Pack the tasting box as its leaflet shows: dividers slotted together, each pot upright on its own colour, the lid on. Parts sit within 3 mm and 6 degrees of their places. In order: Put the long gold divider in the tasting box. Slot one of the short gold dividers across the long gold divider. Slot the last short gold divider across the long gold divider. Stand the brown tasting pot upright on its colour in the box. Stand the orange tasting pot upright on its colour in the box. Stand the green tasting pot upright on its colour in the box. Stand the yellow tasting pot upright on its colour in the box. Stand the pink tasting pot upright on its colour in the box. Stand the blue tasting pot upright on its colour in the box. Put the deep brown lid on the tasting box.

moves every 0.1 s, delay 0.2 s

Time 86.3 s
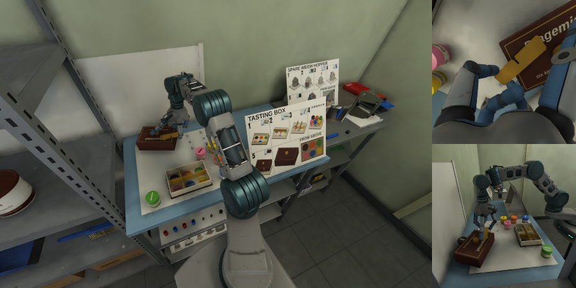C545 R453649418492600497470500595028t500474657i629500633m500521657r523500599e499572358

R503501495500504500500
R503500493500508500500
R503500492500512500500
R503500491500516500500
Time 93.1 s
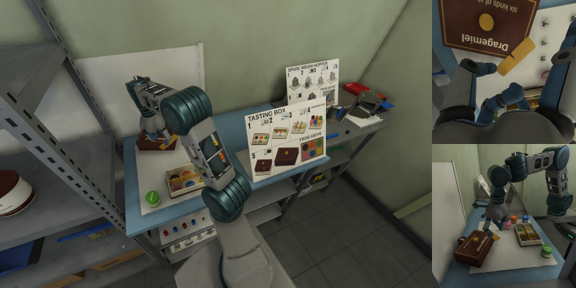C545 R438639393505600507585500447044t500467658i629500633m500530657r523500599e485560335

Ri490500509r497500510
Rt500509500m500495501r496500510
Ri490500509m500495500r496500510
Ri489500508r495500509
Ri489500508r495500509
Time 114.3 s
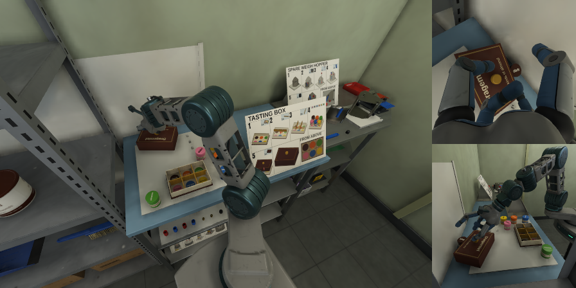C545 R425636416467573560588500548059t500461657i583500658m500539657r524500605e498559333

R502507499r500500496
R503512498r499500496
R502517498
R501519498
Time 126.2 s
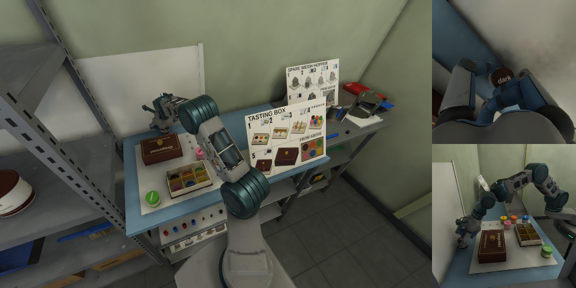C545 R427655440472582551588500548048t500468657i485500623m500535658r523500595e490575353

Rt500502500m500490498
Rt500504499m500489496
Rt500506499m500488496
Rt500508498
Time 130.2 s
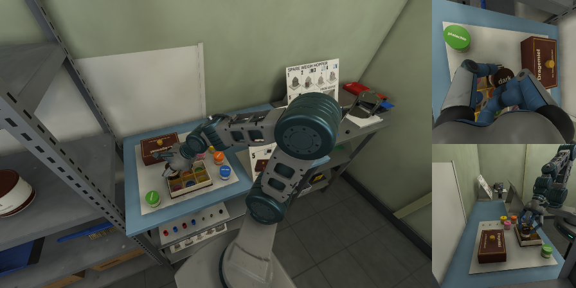C545 R456642358447582522539500592043t500470658i485500623m500532659r523500595e544550310

R501516498
R501517499
R501515499
R501511498
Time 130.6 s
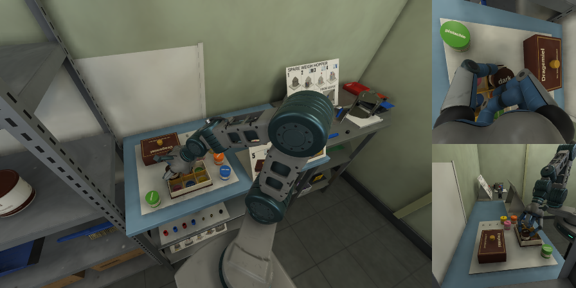C545 R455647358447582522539500592043t500470658i485500623m500532659r523500595e540550312

R501508498
Re492505509
hold
hold
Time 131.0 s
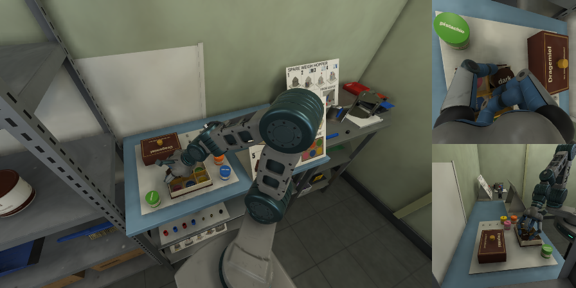C545 R455652358447582522538500592043t500470658i485500623m500532659r523500595e538550314

hold
hold
hold
Rt500490500m500506500
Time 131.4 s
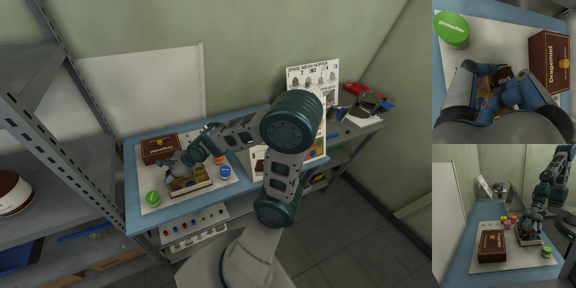C545 R456652358447582522539500592043t500470658i485500623m500532659r523500595e539551314

Rt500491499m500505499
Rt500492498
Rt500494499m500506499
Rt500498501i494500491m500508501
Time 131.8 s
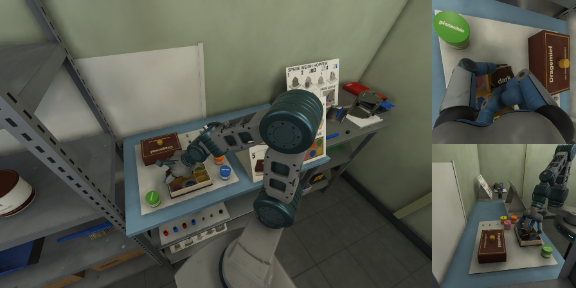C545 R455652358447582522539500592053t500462657i485500623m500535658r523500595e538551314

Rt500501502m500504501
Rt500502501m500500501
Rm500498499
hold
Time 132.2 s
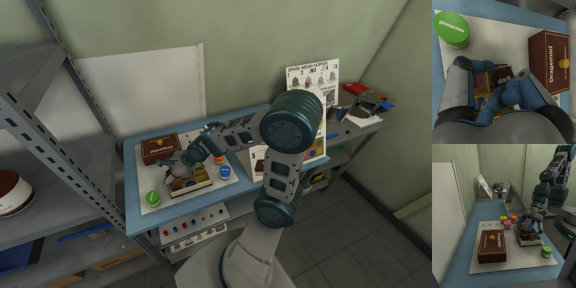C545 R455652358447582522539500592062t500460658i485500622m500541659r523500595e538551314

hold
R501493499
R501486499
R501481498
R500481498
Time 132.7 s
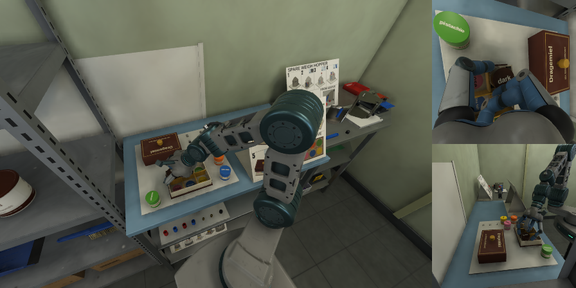C545 R456650358447582522539500592059t500461657i485500622m500539658r523500595e540550312

R500488499
hold
hold
hold
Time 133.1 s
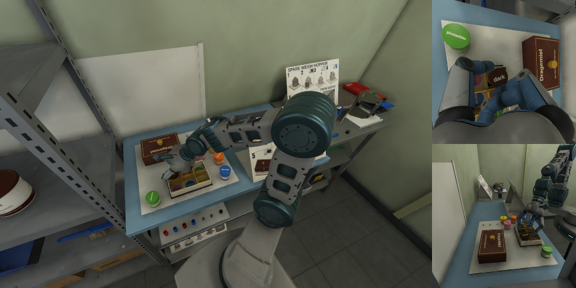C545 R455643358447582522539500592059t500461657i485500622m500539658r523500595e543550311

Ri499500502
Ri507500509
hold
Ri507500508
Ri508500508
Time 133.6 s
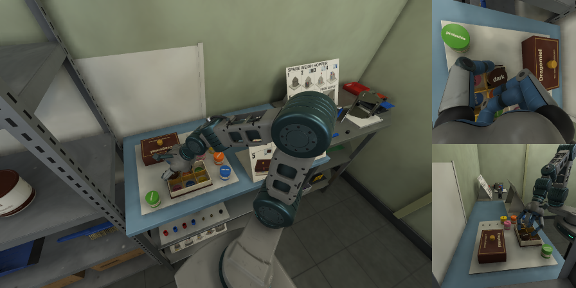C545 R455643358447582522539500592059t500461657i488500628m500539658r524500597e543550311

Ri508500508
Ri509500507
Ri509500507
Ri509500507
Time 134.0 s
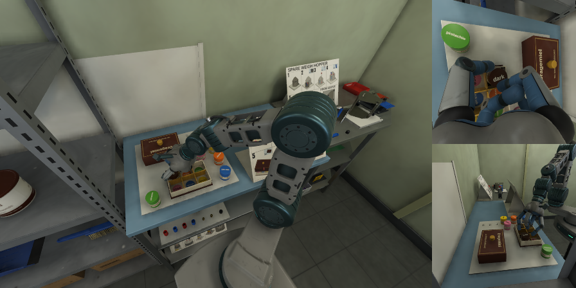C545 R455643358447582522539500592059t500461657i497500637m500539658r524500598e543550311

Ri509500507
Ri510500506
Ri510500506
R503500499500501500500i510500506
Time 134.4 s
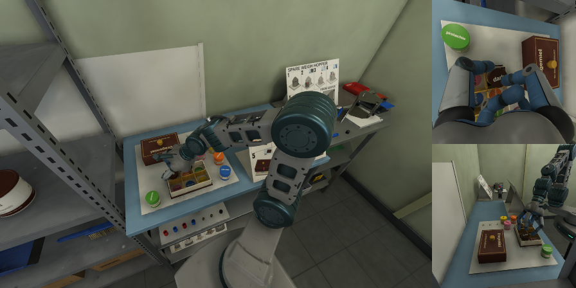C545 R455643358447582522539500592059t500461657i507500645m500539658r524500598e543550311

R511500503499505499500i511500505
R520499508499511498500i511500505
R527498512498517497500i511500504
R531498513497521496500i511500504
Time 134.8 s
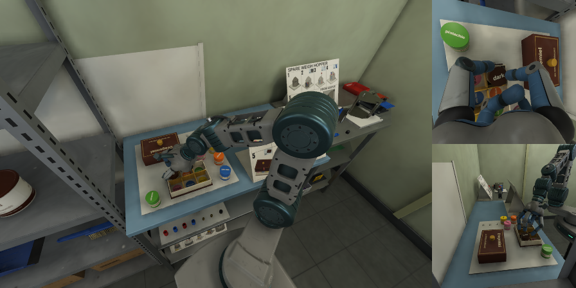C545 R458643360449583524543500590059t500461657i519500652m500539658r524500598e545550309

R532497514498525497500i512500504
R532497514499527497500i512500503
R532498514500528497500i512500503
R531498514501529498500i512500502
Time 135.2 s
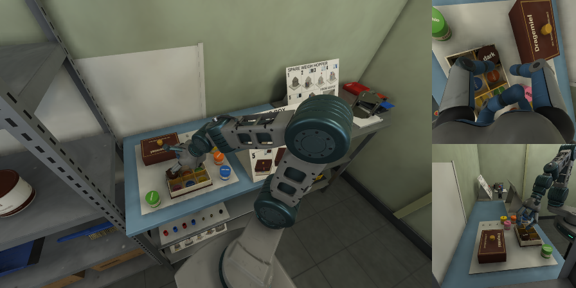C545 R471642366463586536570501571059t500461657i532500657m500539658r524500598e550550307

R530498513503529499500i512500502
R531498513504529500500i512500501
R532499514505528500500i512500501
R532499515506527501500i512500500
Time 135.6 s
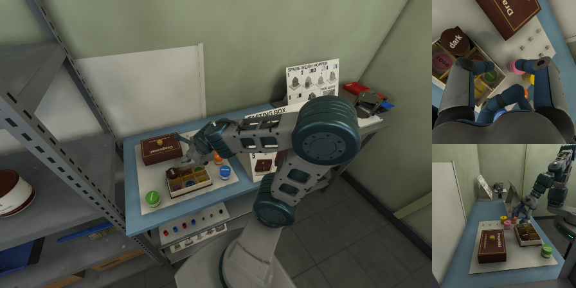C545 R485641373482585549593498536059t500461657i546500659m500539658r524500598e550550307

R531500514506524501500i512500500
R530502513506520501500i513500500
R524506510505514501500i513500499e481502504
R516509506503509500500i513500499
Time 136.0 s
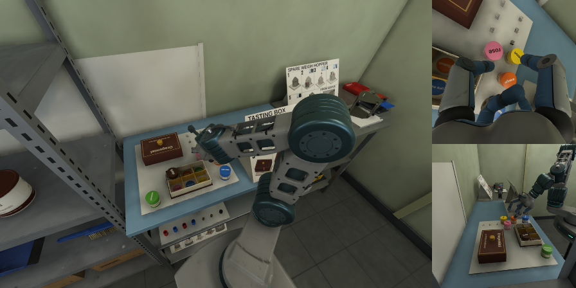C545 R498640380501581558600499499059t500461657i560500660m500539658r524500598e548550308

R509507501502504500500i513500498
R502503500501501500500i510500498
Ri508500499
Ri506500499
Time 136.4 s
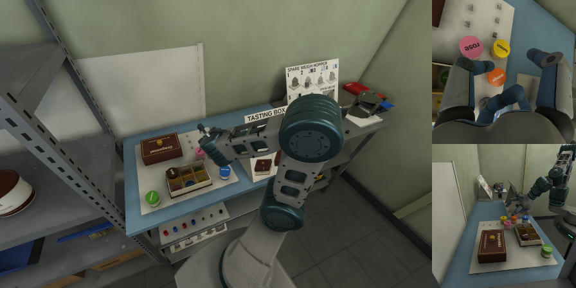C545 R504643383508579561599500488059t500461657i575500658m500539658r524500598e545550308

R500501498i504500500
R500506499
R501512498
R501517498
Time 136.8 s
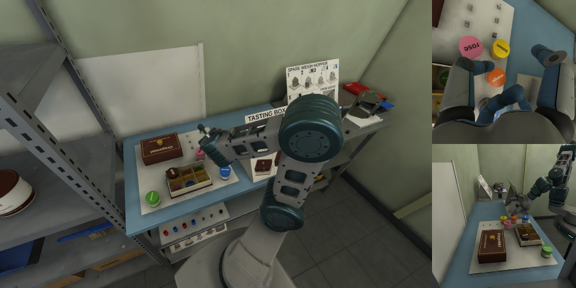C545 R504643383508579561599500487059t500461657i582500657m500539658r524500598e544550308

R501519498e481506508
R501517499
R502513498
R500508498
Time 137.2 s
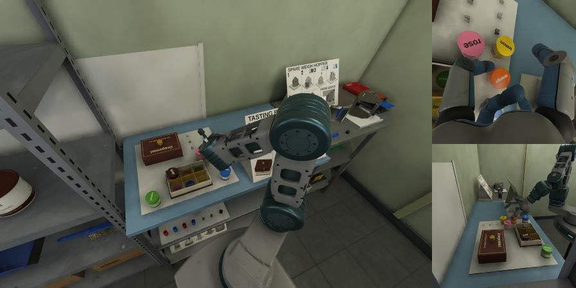C545 R504650383508579561599499487059t500461657i583500658m500539658r524500598e540552310

hold
hold
hold
Rt500509500m500494501
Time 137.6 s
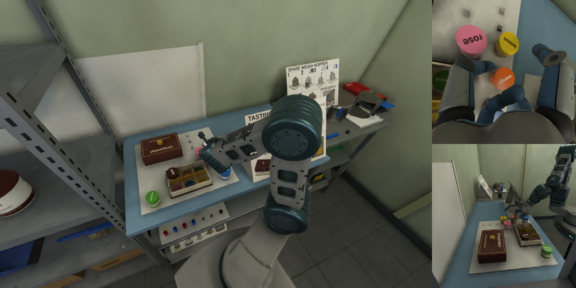C545 R504653383508579561599500487059t500461657i583500658m500539658r524500598e538552311

hold
Rt500507500m500494500
Rm500493499
Rm500491498
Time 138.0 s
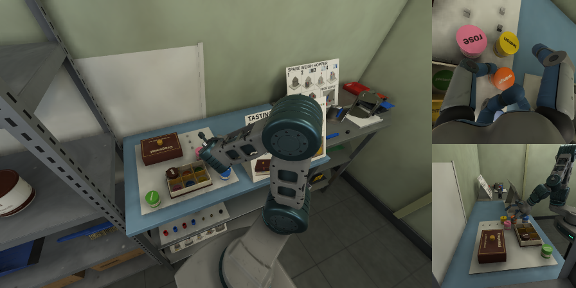C545 R504653383508579561599500487046t500469658i583500658m500534658r524500598e538552311

Rt500502499
Rt500503499m500491498
Rt500505498m500491498
Rt500507498m500490497
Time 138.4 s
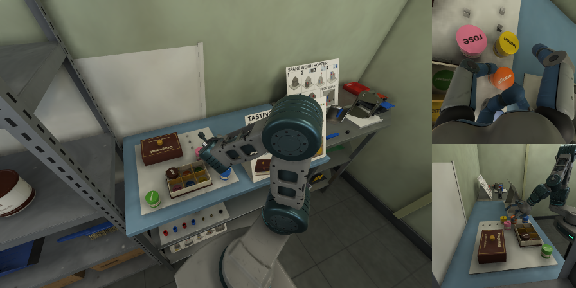C545 R504653383508579561599500487044t500468658i583500658m500531658r524500598e538552310

Rt500508498m500489496
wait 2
R501493499
R499485498500499500500
R494479495498494500500
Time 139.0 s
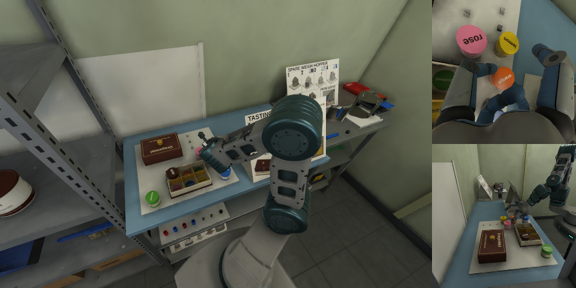C545 R504652383508579561599500487043t500469658i583500658m500531658r524500598e539552310

R489477492496487499500
R484480489495481499500
R480484488495476499500
R478489487495473500500
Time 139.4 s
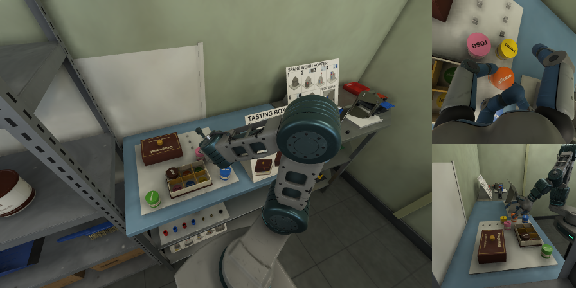C545 R500644381501581559600499501043t500469658i583500658m500531658r524500598e548550306

R478492486496472500500
R479495486497472501500
R479497487498472502500
R479497487500472502500
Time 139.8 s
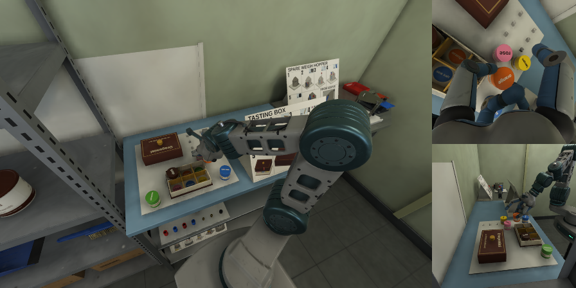C545 R490639375480585549592499540043t500469658i583500658m500531658r524500598e555550302

R478498486501472503500
R477499486502472504500
R477500486503474505500
R478501487503478505500
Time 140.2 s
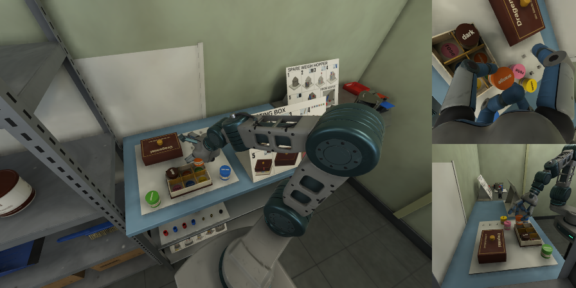C545 R480638369459584537568501573043t500469658i583500658m500531658r524500598e556550301

R481503488503482504500
R487508491502488503500
R494511494501494502500
R498508497501497501500
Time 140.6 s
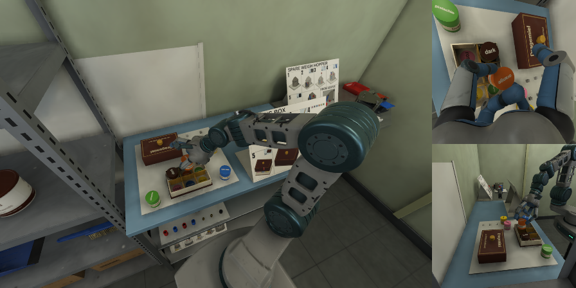C545 R470638364445579526542500591043t500469658i583500658m500531658r524500598e553550304

R500504498500499500500
R501501499
hold
hold
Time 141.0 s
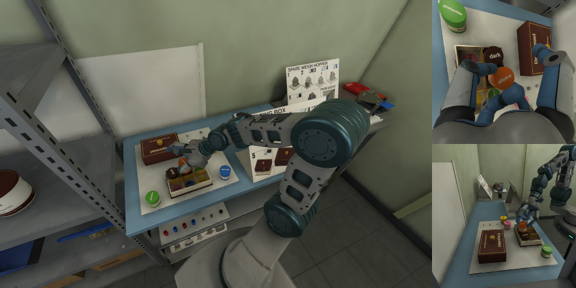C545 R469641363443579524538500592043t500469658i583500658m500531658r524500598e552550305

R502504499
R502508500
R502513500
R501516499
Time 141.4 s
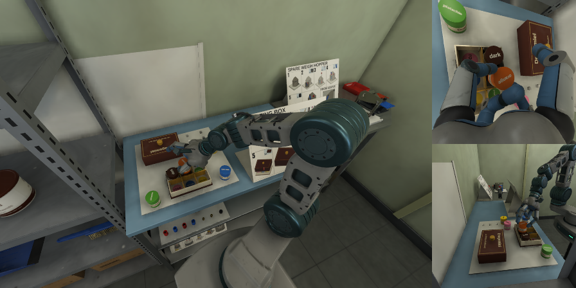C545 R469642364443579524539500592043t500469658i583500658m500531658r524500598e551550306

R501517499
R501515499
R501511499
R501508498
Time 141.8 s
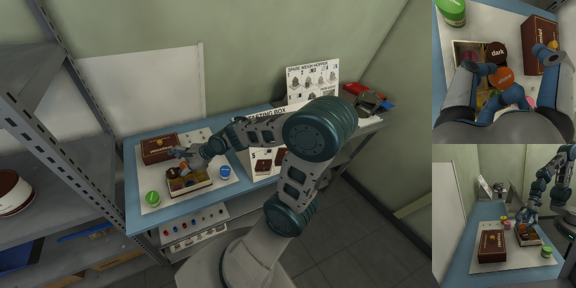C545 R469649364443579524539500592043t500469658i583500658m500531658r524500598e548551310

hold
R501502499
R501501499
hold
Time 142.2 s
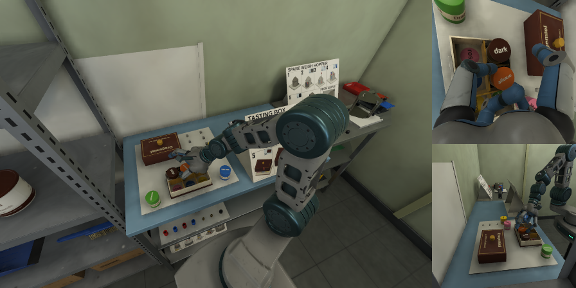C545 R469651364443579524539500592043t500469658i583500658m500531658r524500598e547551311

Rt500489500m500507500
Rt500490499m500506499
Rt500491498
Rt500495500m500506500
Rt500500501m500503500
